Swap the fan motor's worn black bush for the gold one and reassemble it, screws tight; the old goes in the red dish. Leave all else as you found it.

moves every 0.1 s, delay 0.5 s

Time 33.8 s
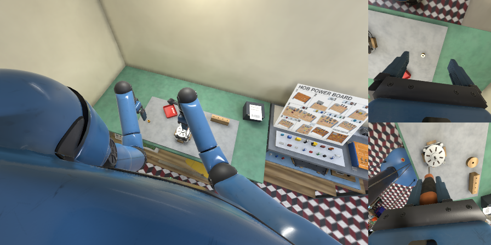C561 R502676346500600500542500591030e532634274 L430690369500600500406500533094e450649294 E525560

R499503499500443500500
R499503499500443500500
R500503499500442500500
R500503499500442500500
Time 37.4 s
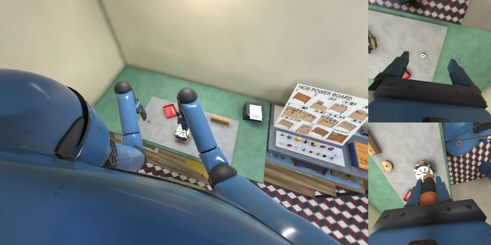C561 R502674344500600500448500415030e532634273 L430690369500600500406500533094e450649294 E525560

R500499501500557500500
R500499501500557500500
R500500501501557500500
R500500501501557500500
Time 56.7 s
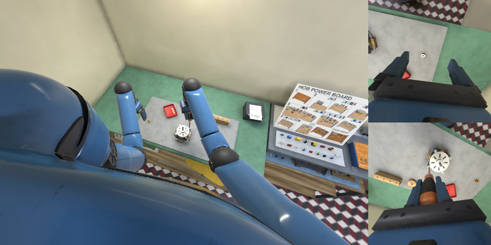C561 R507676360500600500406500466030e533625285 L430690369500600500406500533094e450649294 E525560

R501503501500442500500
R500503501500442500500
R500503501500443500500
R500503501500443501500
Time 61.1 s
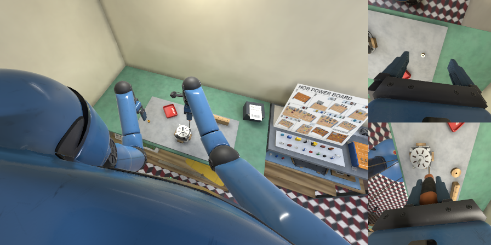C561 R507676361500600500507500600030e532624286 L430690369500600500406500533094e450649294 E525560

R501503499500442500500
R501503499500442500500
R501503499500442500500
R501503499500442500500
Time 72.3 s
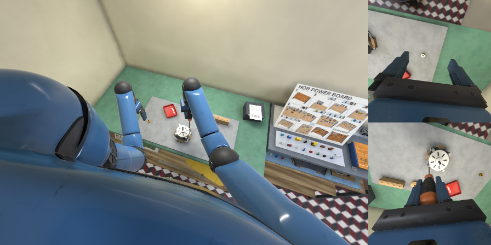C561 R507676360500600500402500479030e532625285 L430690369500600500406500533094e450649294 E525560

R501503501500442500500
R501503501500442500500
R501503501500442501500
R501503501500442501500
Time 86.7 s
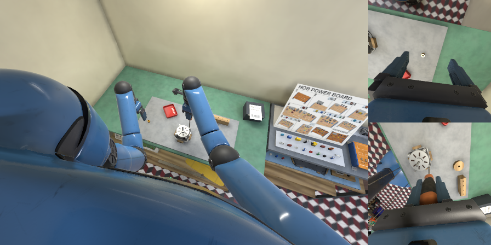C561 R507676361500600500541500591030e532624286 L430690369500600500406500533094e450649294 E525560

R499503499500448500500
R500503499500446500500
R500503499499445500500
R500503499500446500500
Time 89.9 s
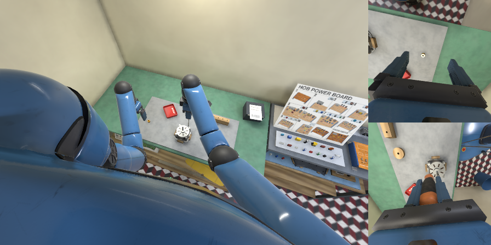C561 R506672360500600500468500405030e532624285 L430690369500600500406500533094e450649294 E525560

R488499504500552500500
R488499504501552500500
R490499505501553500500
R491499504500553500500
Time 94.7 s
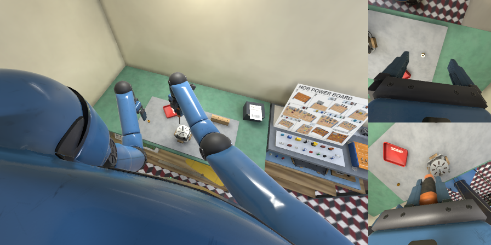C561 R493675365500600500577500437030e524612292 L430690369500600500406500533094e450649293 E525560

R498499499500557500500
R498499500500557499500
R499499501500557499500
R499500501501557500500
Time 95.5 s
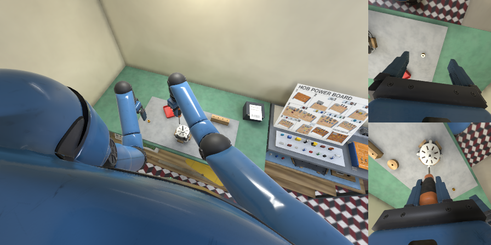C561 R492674365500600500417500444030e524613292 L430690369500600500406500533094e450649294 E525560

R500499501501557500500
R500499501501557500500
R500500501500557500500
R501500501500557500500
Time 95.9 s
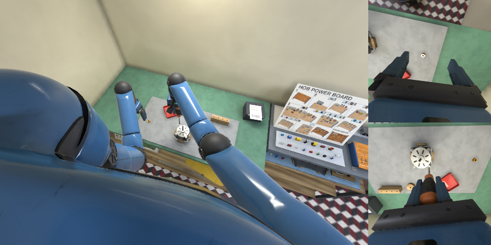C561 R492675365500600500404500527030e523612292 L430690369500600500406500533094e450649294 E525560

R501499501501557500500
R501500500501553500500
R501504500500533500500
R501508500
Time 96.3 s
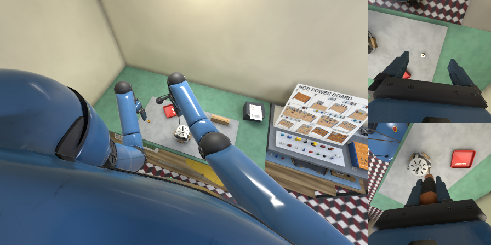C561 R492674366500600500459500591030e523612292 L430690369500600500406500533094e450649294 E525560

hold
hold
R499503499500476500500
R499503499500451500500
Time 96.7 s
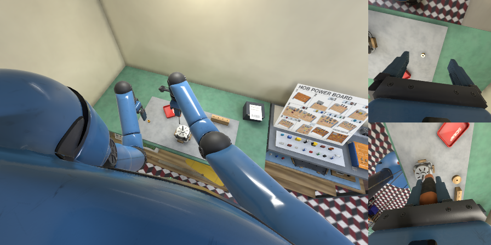C561 R492675366500600500537500593030e523611292 L430690369500600500406500533094e450649294 E525560

R499503499500443500500
R499503499500443500500
R499503499500442500500
R500503498500442500500
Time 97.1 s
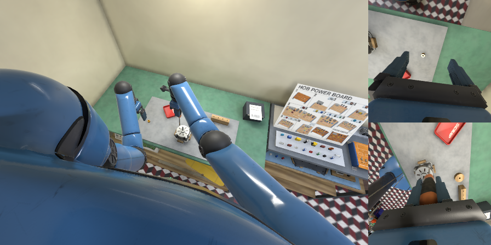C561 R492676366500600500536500593030e523611293 L430690369500600500406500533094e450649294 E525560

R500503498500442500500
R501503499499442500500
R501503499499442500500
R501503498500442500500
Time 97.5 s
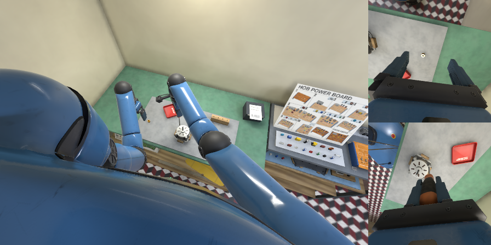C561 R492676366500600500454500589030e523611293 L430690369500600500406500533094e450649294 E525560

R501503498500442500500
R501503499500442500500
R502503500499442500500
R502503500499442500500
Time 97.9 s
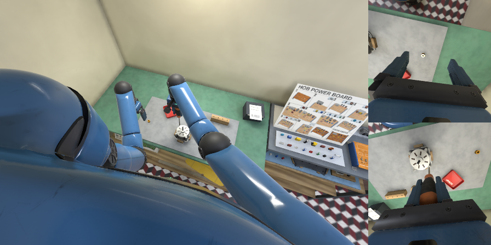C561 R492676366500600500402500522030e523612293 L430690369500600500406500533094e450649294 E525560

R502503500500442500500
R502503500500442500500
R501503500500442500500
R501503500500442500500
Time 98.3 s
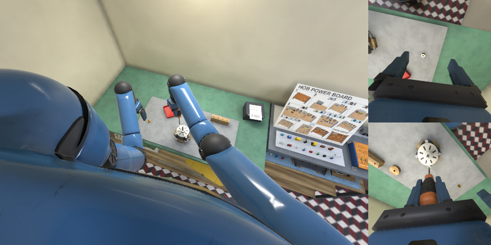C561 R492676365500600500421500439030e523613292 L430690369500600500406500533094e450649294 E525560

R501503501500441500500
R501503501500441500500
R500503501500442500500
R500503501500446500500
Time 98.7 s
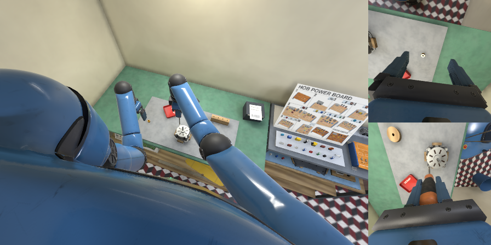C561 R493676365500600500495500400030e524613292 L430690369500600500406500533094e450649294 E525560

R500499500500466500500
R500495500500492500500
R500494499500522500500
R500496499500545500500
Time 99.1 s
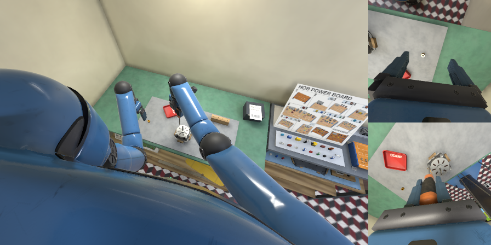C561 R493676366500600500574500433030e524612292 L430690369500600500406500533094e450649294 E525560

R500499498500554500500
R500499498500556500500
R500500498500557500500
R499500499500557500500
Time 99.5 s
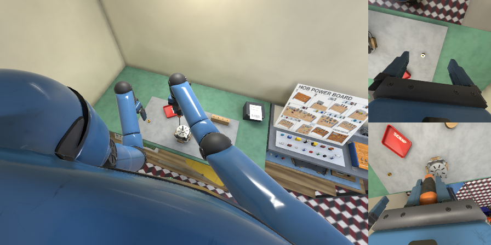C561 R493675366500600500592500460030e524612292 L430690369500600500406500533094e450649293 E525560

R498499499500557500500
R498499499500557500500
R499499499500556500500
R499499500500557500500
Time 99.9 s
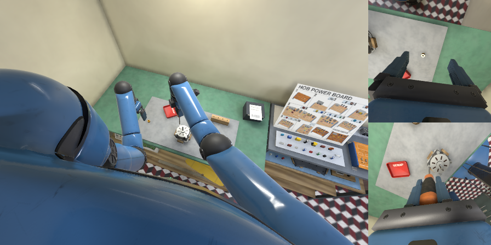C561 R493675365500600500533500406030e524613292 L430690369500600500406500533094e450649294 E525560

R499499500500557500500
R499500500500557500500
R499500501500557499500
R499499501500557499500
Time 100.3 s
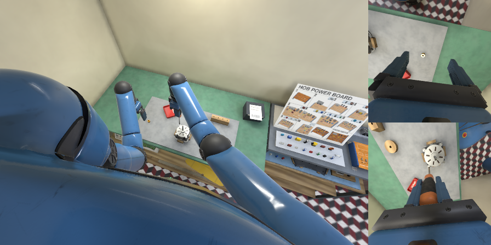C561 R493675365500600500449500414030e524613291 L430690369500600500406500533094e450649294 E525560

R499499501501557500500
R500500501501557500500
R501500501500556500500
R501499501500556500500
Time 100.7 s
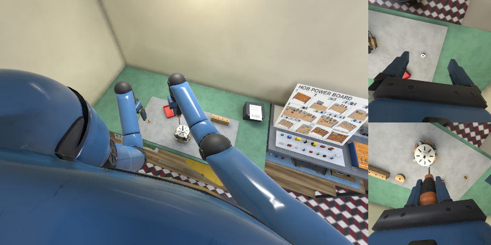C561 R492675365500600500401500484030e524613291 L430690369500600500406500533094e450649294 E525560

R500499501501557500500
R500499501501557500500
R501500500500557500500
R502500500500553500500
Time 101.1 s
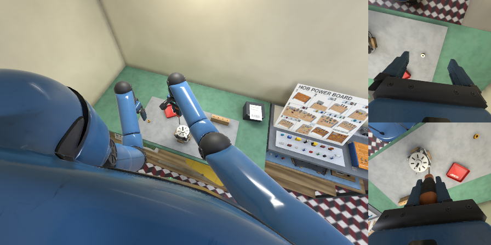C561 R492675365500600500424500565030e523612292 L430690369500600500406500533094e450649294 E525560

R501504500500533500500
R500508500
hold
hold
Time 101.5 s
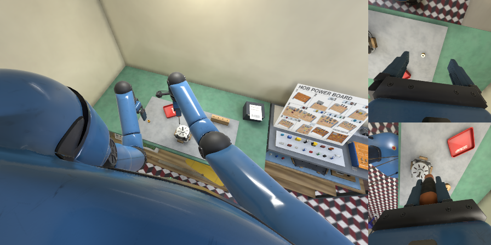C561 R492674366500600500501500600030e523611292 L430690369500600500406500533094e450649294 E525560

hold
R500503499500476500500
R499503499500451500500
R499503499500443500500
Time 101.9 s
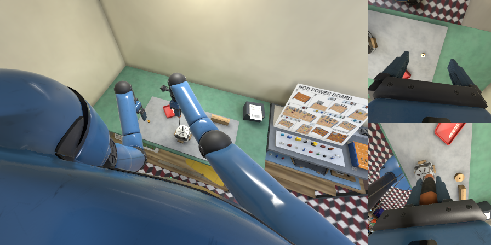C561 R492676366500600500540500592030e523611293 L430690369500600500406500533094e450649294 E525560

R499503499500442500500
R500503499500442500500
R500503499500442500500
R500503499500442500500
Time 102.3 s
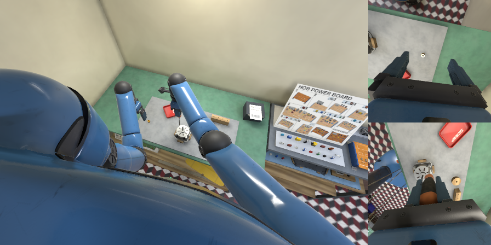C561 R492676366500600500517500599030e523611293 L430690369500600500406500533094e450649294 E525560

R500503499500442500500
R501503499500442501500
R501503499500442501500
R501503499500442500500
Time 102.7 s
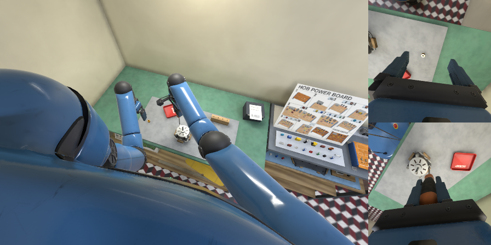C561 R492676366500600500435500576030e523611293 L430690369500600500406500533094e450649294 E525560

R501503499500442500500
R501503499500442500500
R501503499500441500500
R501503500500442500500
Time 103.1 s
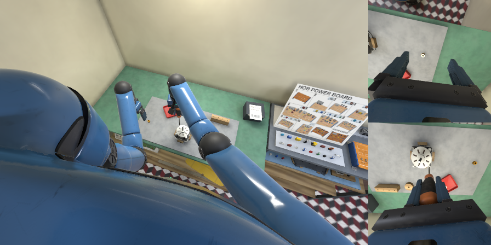C561 R492676365500600500400500500030e523612292 L430690369500600500406500533094e450649294 E525560

R502503500500442500500
R502503500500442500500
R501503501500442500500
R501503501499442500500
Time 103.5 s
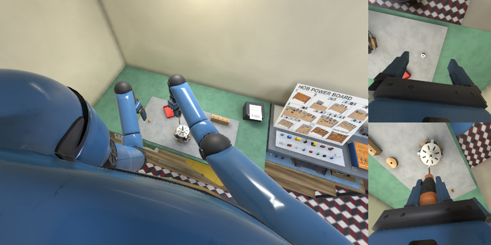C561 R492676365500600500436500423030e524613292 L430690369500600500406500533094e450649294 E525560

R501503501500442500500
R500503501500442500500
R500502501500446500500
R500499500500466500500
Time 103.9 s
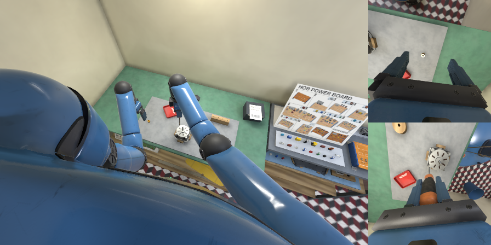C561 R493676365500600500507500400030e524613292 L430690369500600500406500533094e450649294 E525560

R500495500500491500500
R500494499500521500500
R500496498500546500500
R500499497500555500500
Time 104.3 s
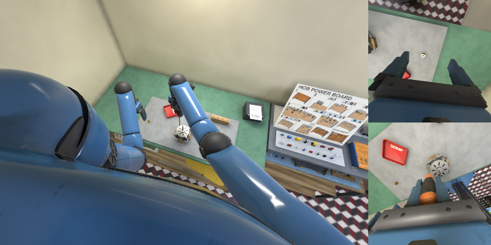C561 R493676366500600500586500449030e524612293 L430690369500600500406500533094e450649294 E525560

R500499498500556500500
R500500499500557500500
R499500500500557500500
R499499500500557500500
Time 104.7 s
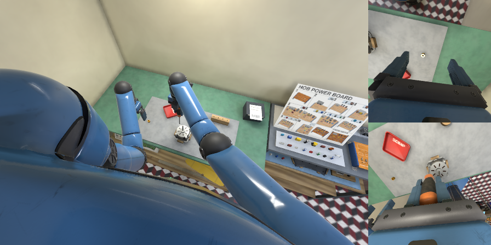C561 R493674365500600500583500445030e524612292 L430690369500600500406500533094e450649293 E525560

R499499499500557500500
R499499499500557499500
R498499499500557499500
R498499500501557500500
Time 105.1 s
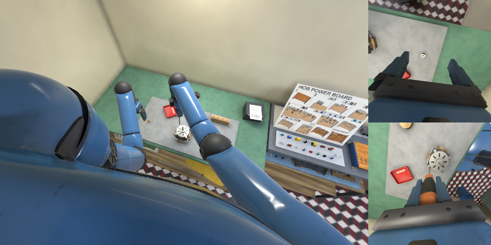C561 R493674365500600500512500401030e524613292 L430690369500600500406500533094e450649294 E525560

R499500500501557500500
R500500501500557500500
R499499501500557500500
R500499501500557500500
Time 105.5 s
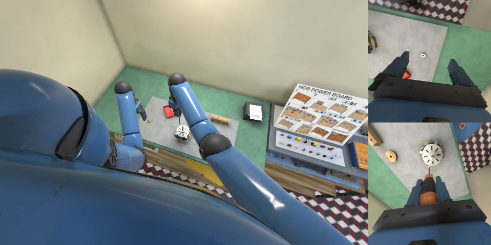C561 R493674365500600500440500420030e524613291 L430690369500600500406500533094e450649294 E525560

R500500500500557500500
R500500501501557500500
R500499501501556500500
R500499501500556500500
